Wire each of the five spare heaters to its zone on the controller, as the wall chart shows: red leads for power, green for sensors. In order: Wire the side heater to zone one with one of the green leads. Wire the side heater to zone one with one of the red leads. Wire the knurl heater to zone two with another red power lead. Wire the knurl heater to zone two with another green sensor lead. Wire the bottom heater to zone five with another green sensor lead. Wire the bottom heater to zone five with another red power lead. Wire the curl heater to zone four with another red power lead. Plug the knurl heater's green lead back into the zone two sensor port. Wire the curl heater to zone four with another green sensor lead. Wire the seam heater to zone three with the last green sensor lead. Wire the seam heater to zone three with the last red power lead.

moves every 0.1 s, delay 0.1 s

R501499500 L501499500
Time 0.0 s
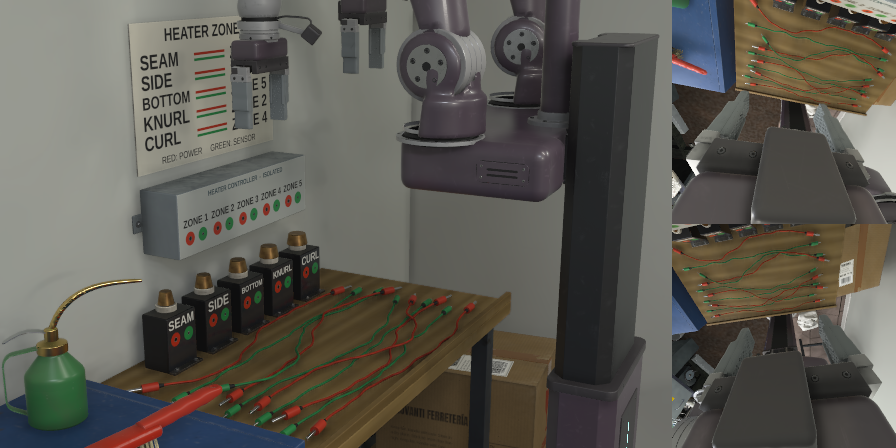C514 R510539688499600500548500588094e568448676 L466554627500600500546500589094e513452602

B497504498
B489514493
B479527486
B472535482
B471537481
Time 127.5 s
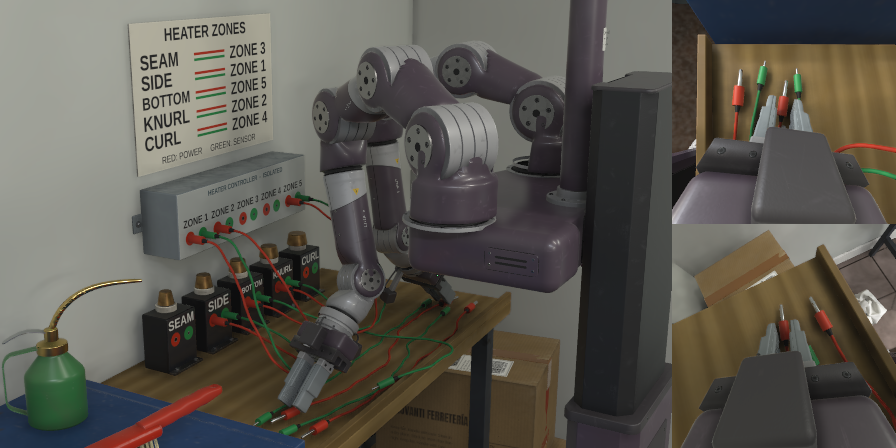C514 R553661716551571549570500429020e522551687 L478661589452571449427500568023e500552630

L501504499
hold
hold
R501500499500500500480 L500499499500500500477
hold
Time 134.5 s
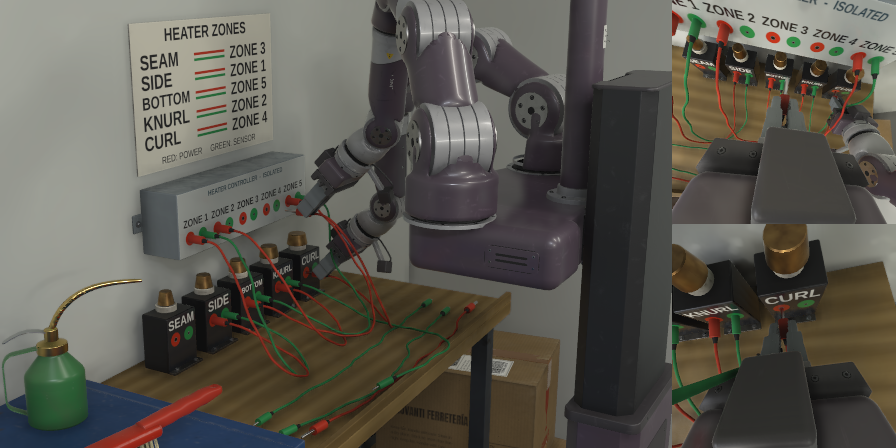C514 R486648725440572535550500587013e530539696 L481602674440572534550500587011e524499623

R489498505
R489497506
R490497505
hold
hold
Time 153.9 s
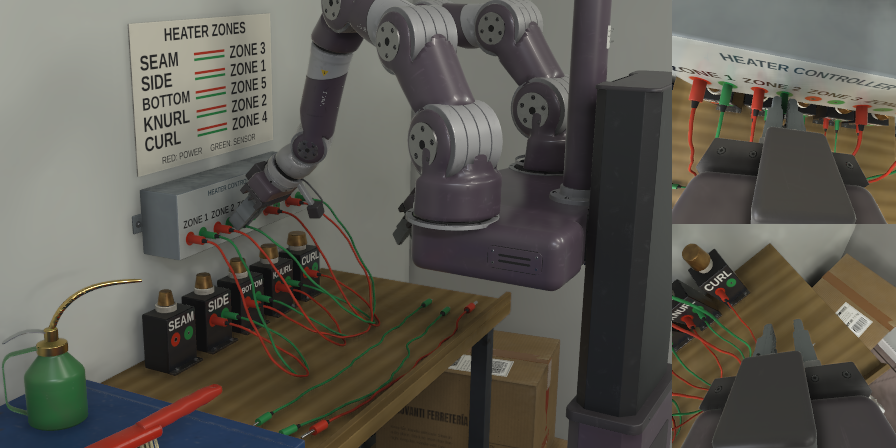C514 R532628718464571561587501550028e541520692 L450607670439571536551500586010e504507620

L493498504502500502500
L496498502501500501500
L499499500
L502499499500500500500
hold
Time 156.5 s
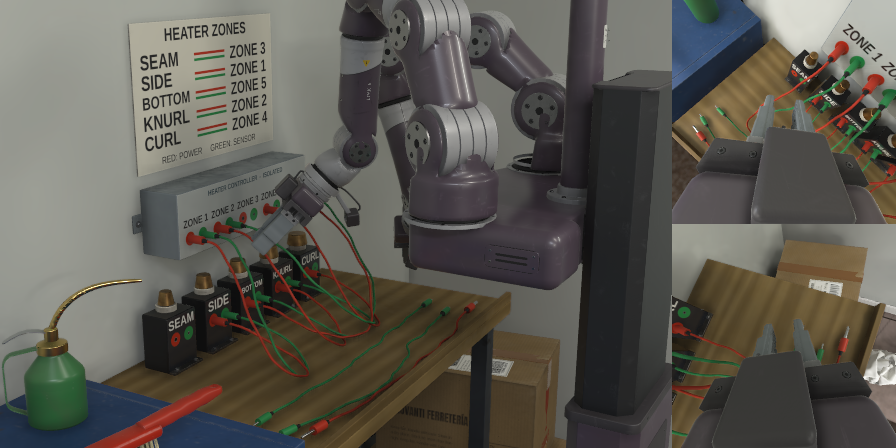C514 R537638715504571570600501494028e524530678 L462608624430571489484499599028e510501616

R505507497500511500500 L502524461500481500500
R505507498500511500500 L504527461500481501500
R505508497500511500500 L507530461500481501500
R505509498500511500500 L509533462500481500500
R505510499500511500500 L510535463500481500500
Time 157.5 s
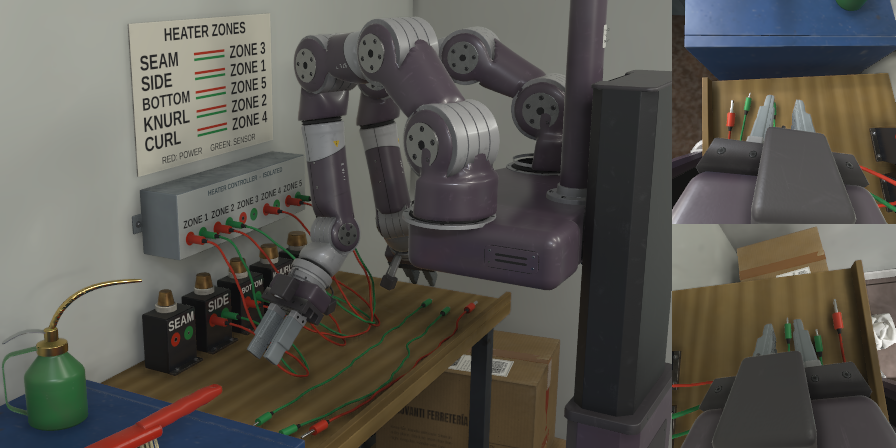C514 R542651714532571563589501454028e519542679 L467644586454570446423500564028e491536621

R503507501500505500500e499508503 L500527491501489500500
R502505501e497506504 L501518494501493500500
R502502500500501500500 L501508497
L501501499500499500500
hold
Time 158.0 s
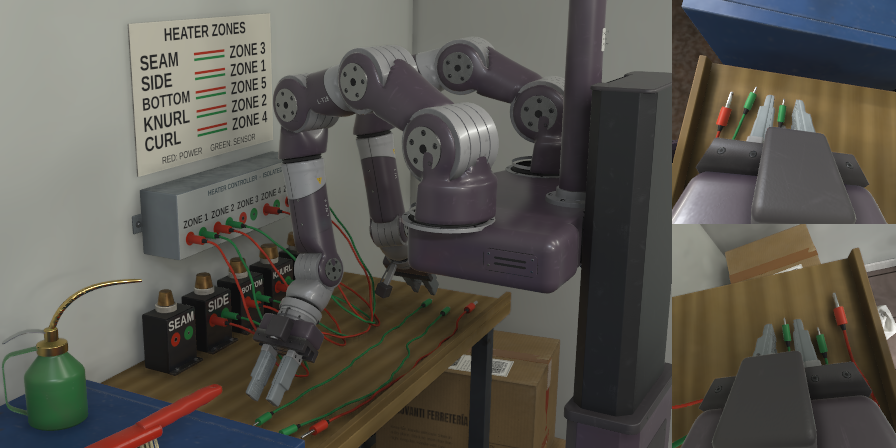C514 R543654715537571560585500448028e519545681 L467654583463570440415500552028e486545622

hold
hold
hold
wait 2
R500503499500500500492 L501503502500500500492
R499507499 L502507505
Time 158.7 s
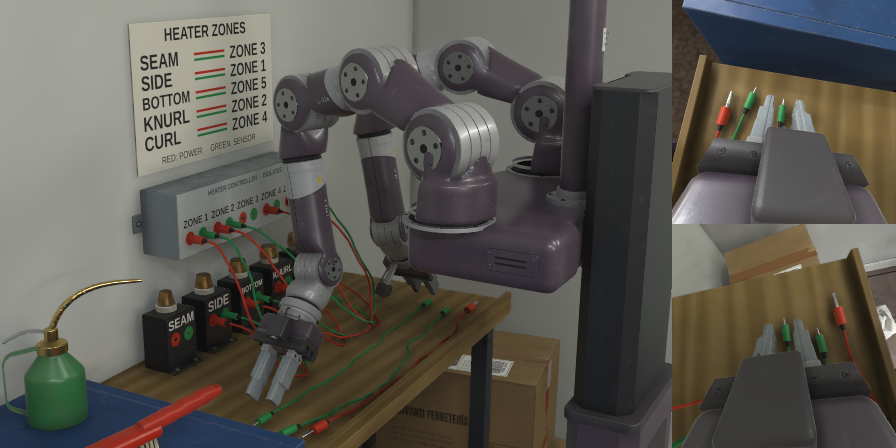C514 R543654715537571560585500448028e519545681 L467655583463570440415500552027e486546622

R499508499 L502508505501500499500
R500508499500499500500 L502508503
R501508499 L501508501
R501507499 L501508500
R501506499 L501507499
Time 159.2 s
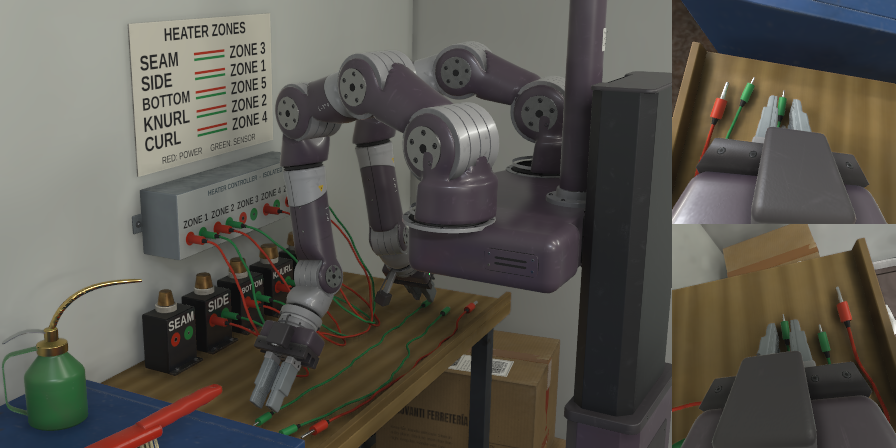C514 R543659715536571561586500449020e518550680 L467659585464571440414500552020e487550623

R500505500 L501506500
R500503500 L501504499
hold
hold
R501499499500500500480 L501499500500501500480
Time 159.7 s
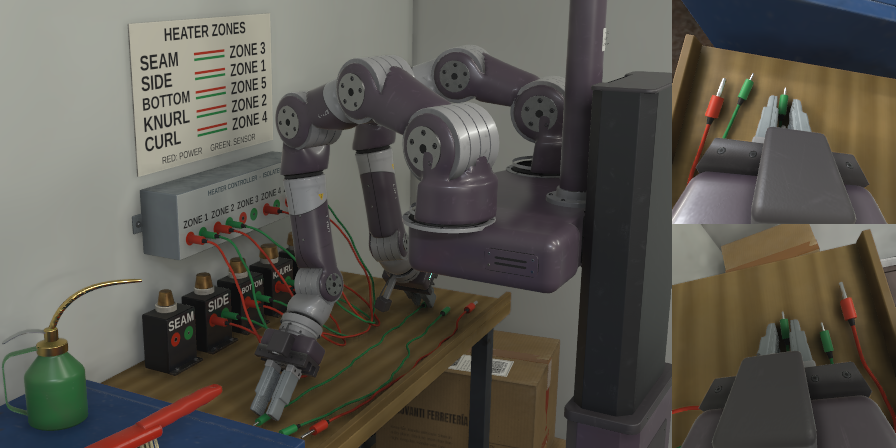C514 R543661715536571561586500449020e518552680 L467662585464571440414500552020e487552623

hold
hold
L500499499
hold
hold
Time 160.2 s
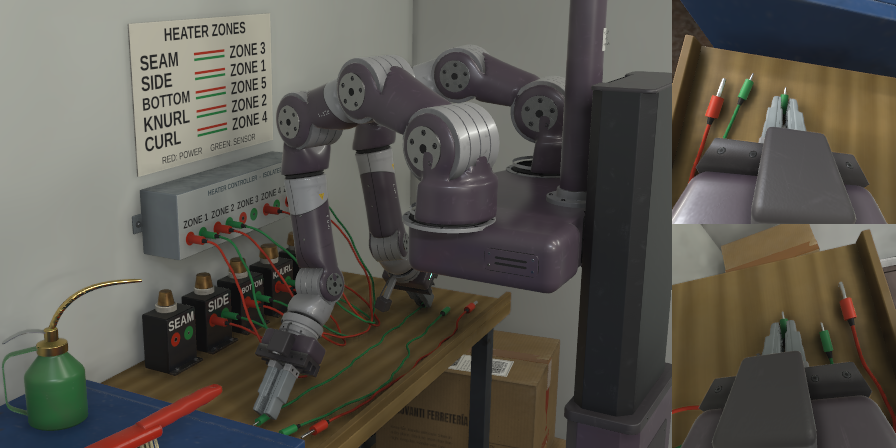C514 R543661715536571561586500449010e518552680 L467662585463571440415500553010e487552623

hold
R500493498 L503493498
R499485497 L505485497
R497478496500496500500 L509479495500503500500
R495475497500492500500 L511477494500508500500
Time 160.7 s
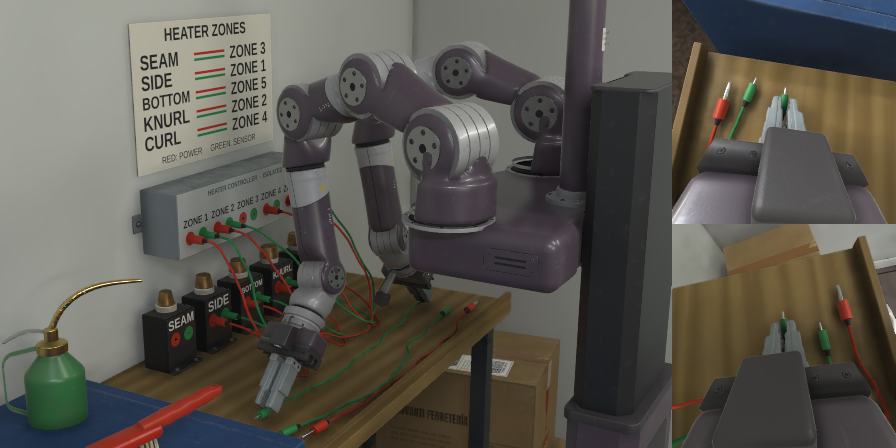C514 R541656714535571561587500451010e518546679 L469656584462572441416500554010e488546623

R494480500501488500500 L511481495499512501500
R492487502501484500500 L510487497499516501500
R491490503500482500500 L509488500500517500500
R491491503500482500500 L508484504500518499500
R492492503500483500500 L505476510500518500500
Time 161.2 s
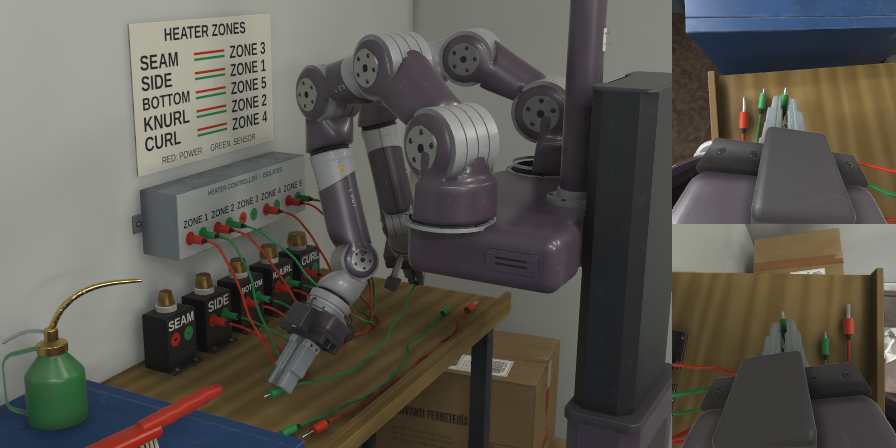C514 R537648715516571569598500478010e520539678 L474648584446571455436500576010e496540625

R492491502500483501500 L502468516500517500500
R492491502500482501500 L499461522500517500500
R492492502500482500500 L498457527500517500500
R492491502500482500500 L499458533500517501500
R491491502499482500500 L502462537499516501500
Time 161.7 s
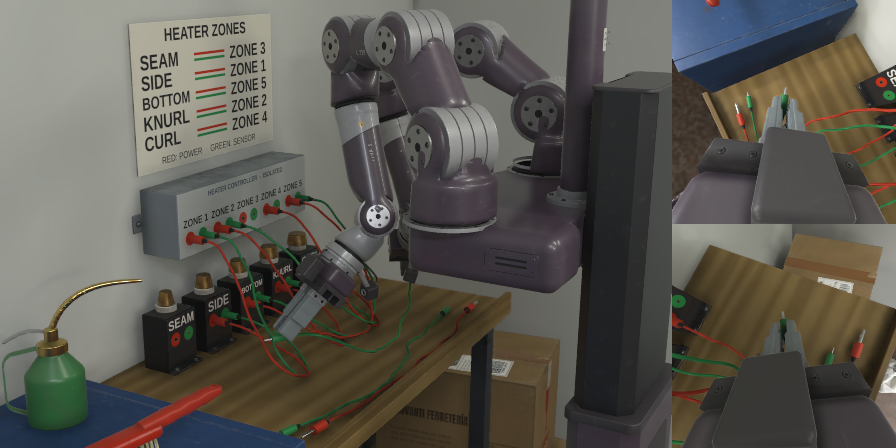C514 R532643717489571570599500515010e525536682 L475625599434571477467500594010e508518623

R492492501499483500500 L504467542499515500500
R492491501500483501500 L506471546500514500500
R492491500500482501500 L507474548501513500500
R492491500500482501500 L508478548500513500500
R492491500500482500500 L509480549500512500500
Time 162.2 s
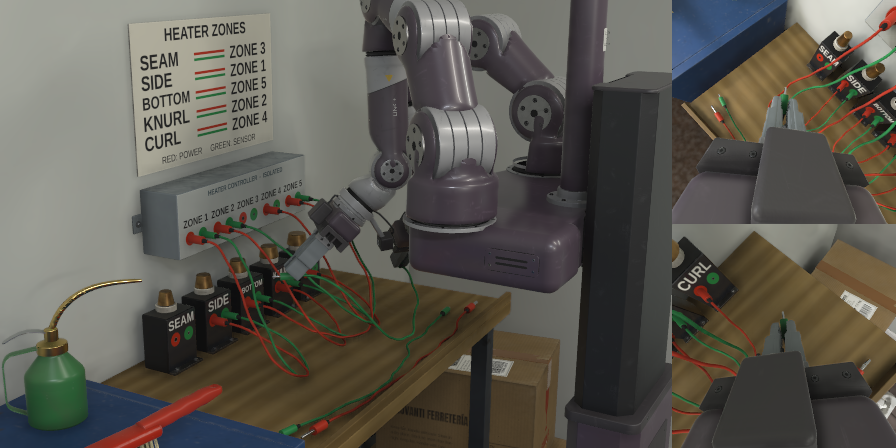C514 R527639717469571563590501543010e532532690 L478612622430571493490500599010e521502621

R491491501500482500500 L510482550500511500500
R490492501500482500500 L510483550501511499500
R489493501500482501500 L510483550501511499500
R486495503499483501500 L510484550501511500500
R482498505499483500500 L510485549500511500500
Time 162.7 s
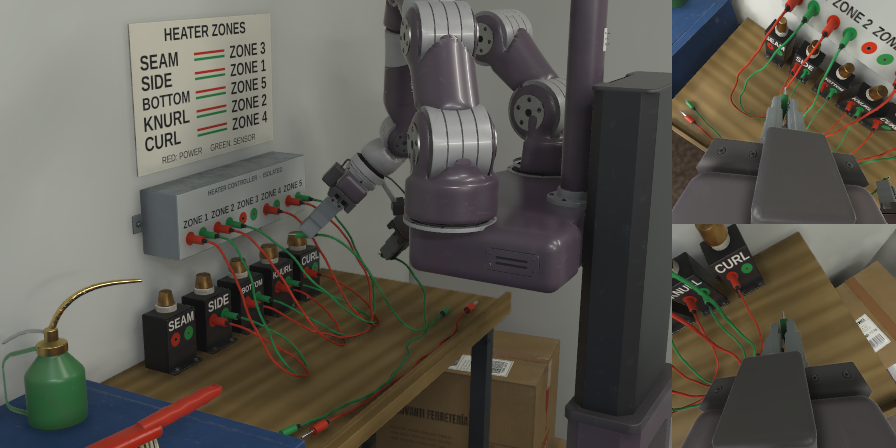C514 R521636719450571550571501571010e542527699 L484603650431572507510500599010e528497622

R475504508500484500500 L509485550500512500500
R469509512500487500500 L507487549501513500500
R467514514500491500500 L503492545501514499500
R466517514500493500500 L499497540501515499500
R466517514500495500500 L493504531501516500500
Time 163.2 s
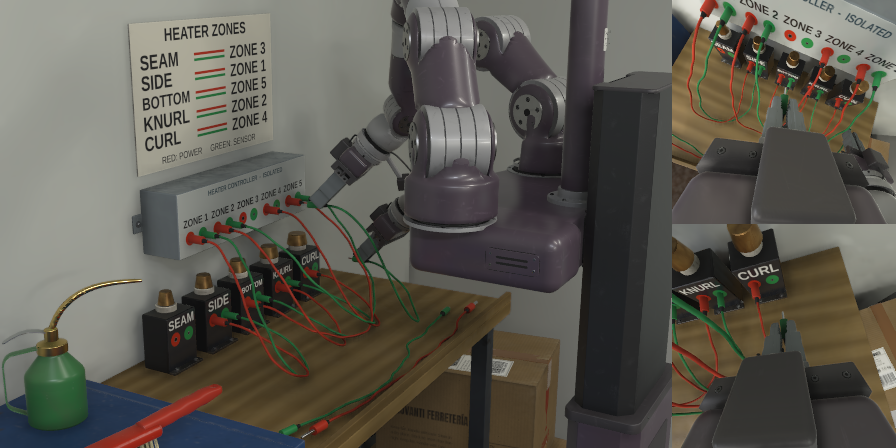C514 R505642726440571537553500585010e541532703 L486598676435572523534500594010e530498625

R469516514500496500500 L490510522501515500500
R476512510500497500500 L491510513501512500500
R484507506500498500500 L494507506500508500500
R493502502 L497503501
hold
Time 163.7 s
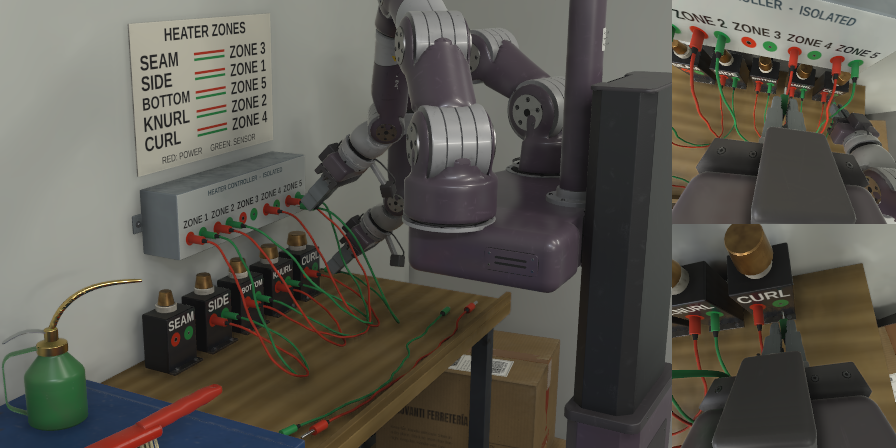C514 R494648732439571534548500588010e537539703 L482602684440572535551500586010e525502627

R500499499
hold
hold
hold
hold
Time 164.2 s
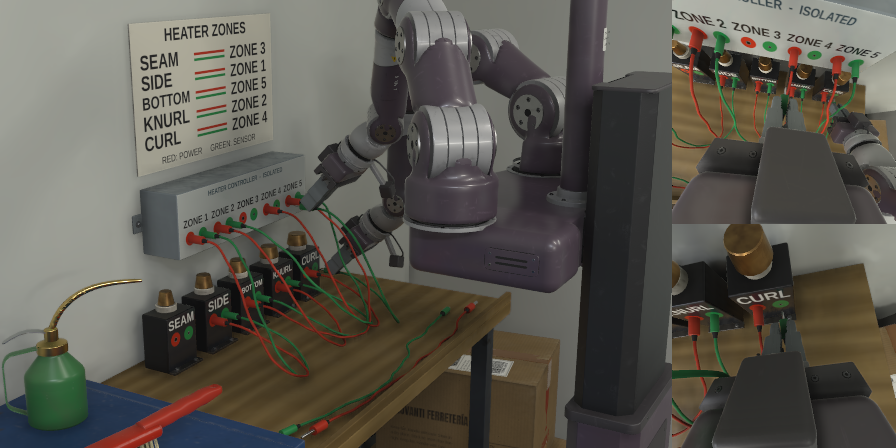C514 R493648732439571534549500587010e537539703 L482602684440572535551500586010e525502627

hold
R498497499
R495496500501500501500
R493497502
R493499503
R492499503
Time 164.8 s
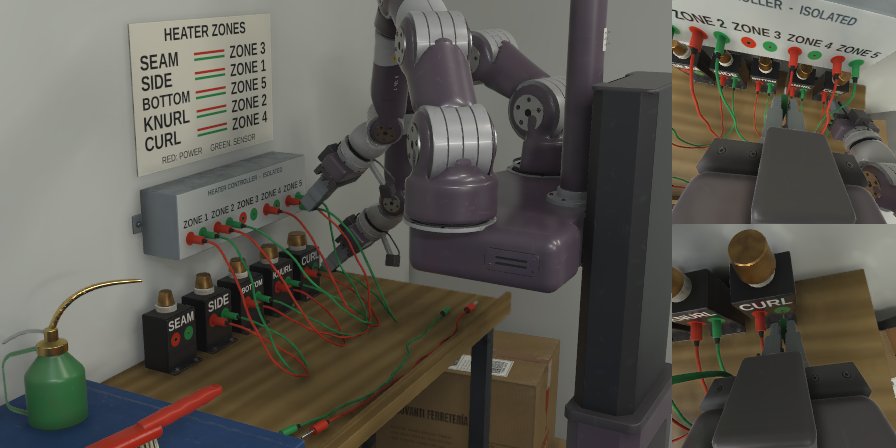C514 R491647733438571534549500587010e536539703 L482602684440572535551500586010e525502627

R491498504500500501500
R491497504
R491497504
R492497503502500502500
hold
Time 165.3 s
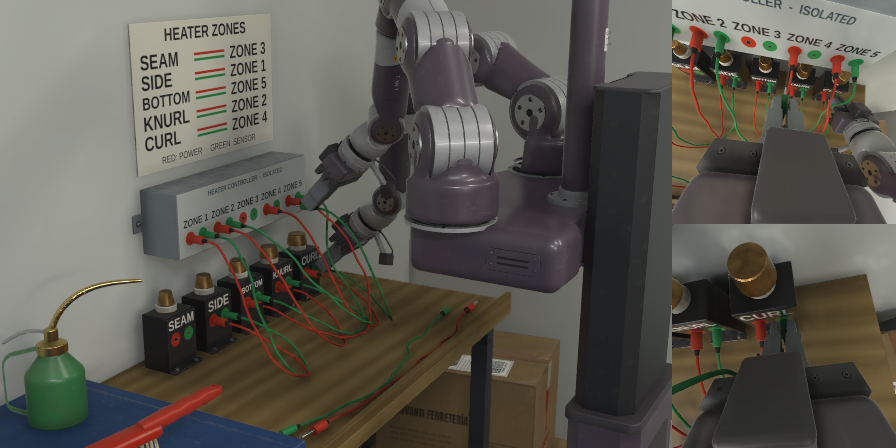C514 R488648734438571534549501587010e535540702 L483602684440572535551500586010e525502627

hold
hold
R499497500501499501500
R501498498500499500500
R502498498
hold
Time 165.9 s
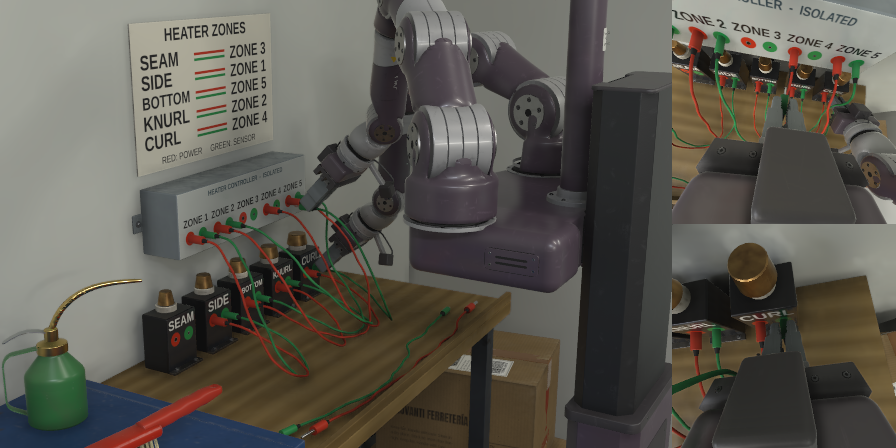C514 R488648734438571534548500588010e535540702 L482602684440572535551500586010e525502627

hold
hold
R501498498500500500518 L499501504
L496503511
R502498497 L493505520
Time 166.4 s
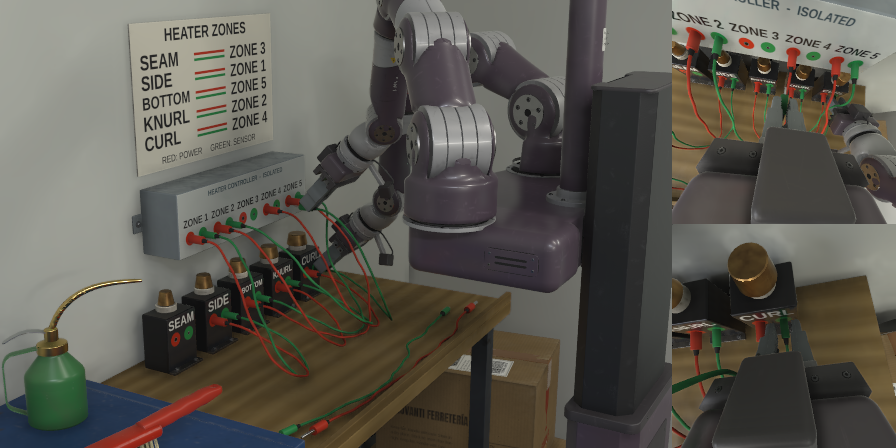C514 R488647734438571534548500588028e535540702 L481603687440572535551501586010e525504629

R504497496 L491508527
R510492494 L490508528501501500500
R517488493 L490505523
R526485494 L492502516
R535484496500501500500 L494501511
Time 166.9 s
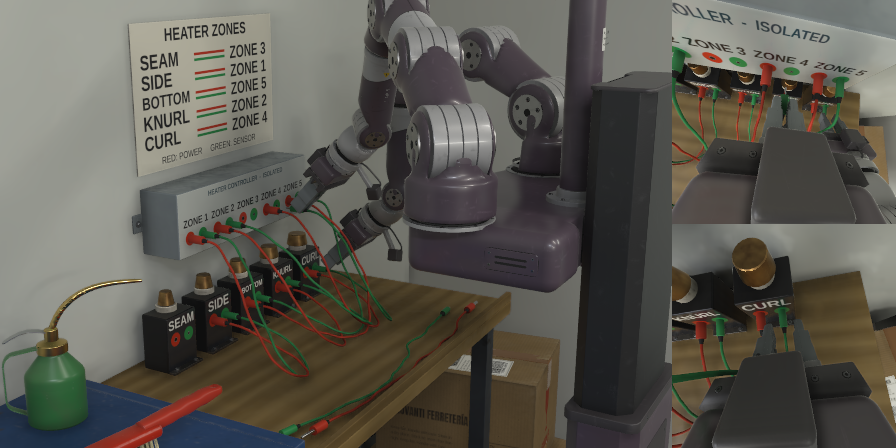C514 R496643732438571534548500588028e539534703 L476607700440572535551500586010e522512635

R541484494500505500500 L497500506
R543484490500510500500
R546484485500514500500
R548483482500517500500
R548483482500518500500e508489497 Le500500500
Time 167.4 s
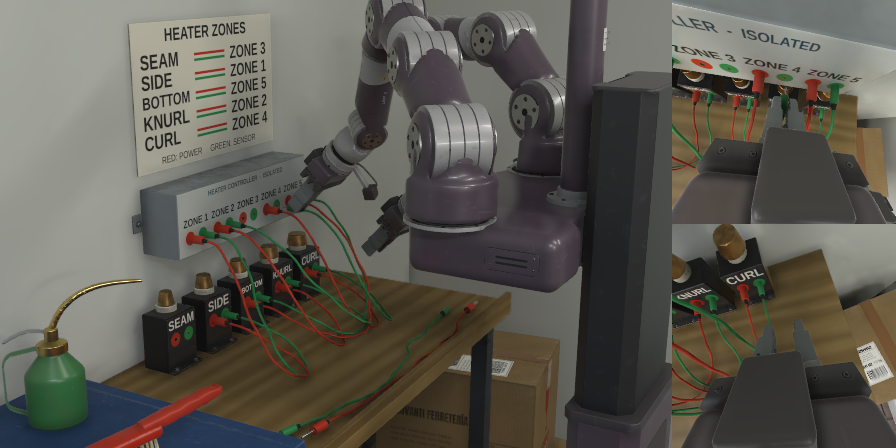C514 R520635726446571545565501576028e548525703 L475607702440572536551500586010e521514636

R545484486501519499500
R532486497501518499500
R519490506500517500500
R510493508500513500500
R505495506501509500500
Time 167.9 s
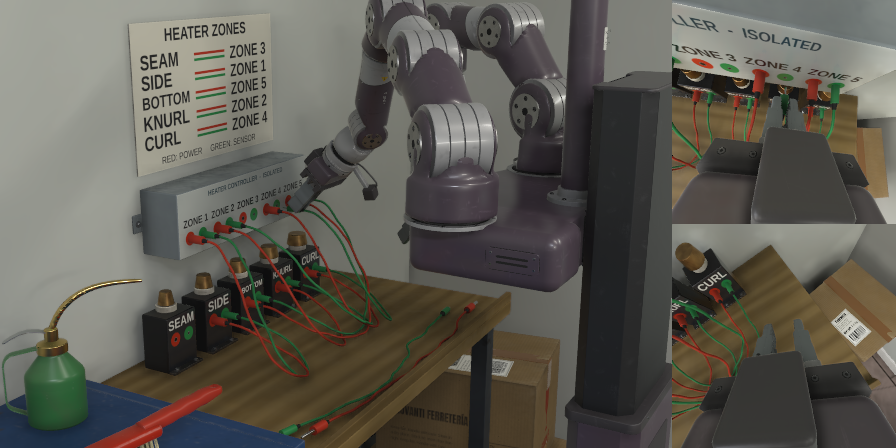C514 R535628725462571559585501553028e549520701 L475607702440572536551500586010e521514636

R503497503 L500498498
R501498500
hold
hold
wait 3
L498498499500499500500
